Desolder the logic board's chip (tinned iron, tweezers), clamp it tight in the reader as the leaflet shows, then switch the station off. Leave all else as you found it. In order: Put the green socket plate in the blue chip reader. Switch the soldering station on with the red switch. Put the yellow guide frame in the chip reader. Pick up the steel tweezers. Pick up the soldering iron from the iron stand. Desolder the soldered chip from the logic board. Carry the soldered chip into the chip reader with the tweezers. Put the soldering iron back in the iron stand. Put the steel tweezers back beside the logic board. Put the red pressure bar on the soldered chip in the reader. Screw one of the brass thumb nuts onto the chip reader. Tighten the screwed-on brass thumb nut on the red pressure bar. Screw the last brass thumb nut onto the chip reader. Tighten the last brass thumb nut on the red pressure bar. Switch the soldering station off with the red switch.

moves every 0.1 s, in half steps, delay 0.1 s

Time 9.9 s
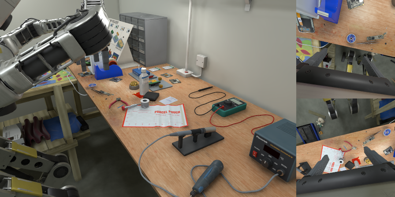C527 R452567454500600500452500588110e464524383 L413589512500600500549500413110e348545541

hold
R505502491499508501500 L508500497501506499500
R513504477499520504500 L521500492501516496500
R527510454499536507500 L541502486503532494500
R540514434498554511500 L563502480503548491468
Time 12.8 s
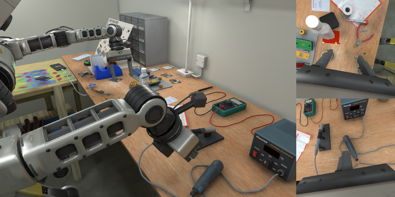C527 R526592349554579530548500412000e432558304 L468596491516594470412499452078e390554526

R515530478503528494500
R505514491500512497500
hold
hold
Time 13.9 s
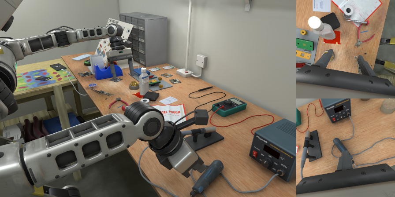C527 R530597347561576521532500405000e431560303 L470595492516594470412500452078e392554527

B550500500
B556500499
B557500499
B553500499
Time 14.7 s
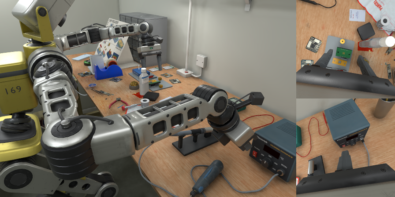C527 R565597366561577520532500405000e466560322 L505596511516594470412499452078e427554546

hold
hold
hold
hold
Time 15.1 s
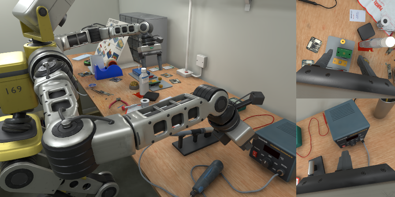C527 R565597365561577520532500405000e466560323 L505596511516594470412499452078e427554546

R500502500 L500502500500500500497
R504508501 L499508501
R509516503 L499518501
R511530505 L497534503503500500500
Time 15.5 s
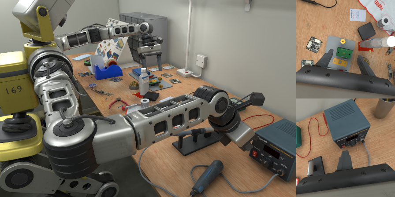C527 R566598365561576520532500405000e467559323 L505597511516594470412499452075e427555546

R517542508 L496548504506500500500
R520542508500498500500 L496552504
R519532509 L497548503503498500500
R514518505 L500538500
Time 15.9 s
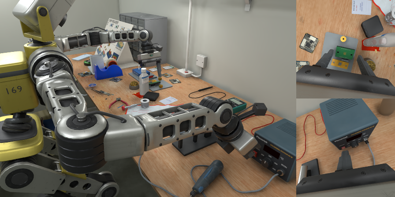C527 R569606367561577521533500406000e470559325 L504607512516595472412501452075e426559547

R509506505 L503526497
L503516497
R501500501 L501510499
hold
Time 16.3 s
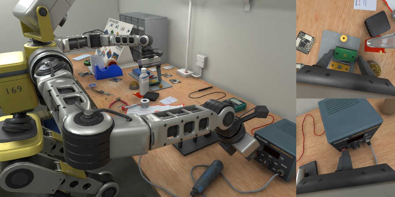C527 R571608368561576521533500406000e472558326 L504612511516595473413501451075e426562547

hold
hold
L500500500501500501483
hold
hold
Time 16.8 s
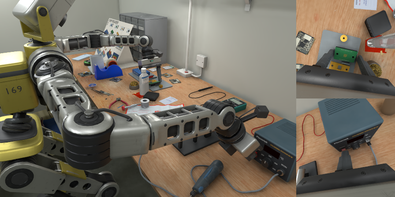C527 R571608368561576521533500406000e473558326 L504612511516595473413501451073e427562546

hold
hold
L500500500500500500494
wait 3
R501500501
R506500503
R507500504
R507500504
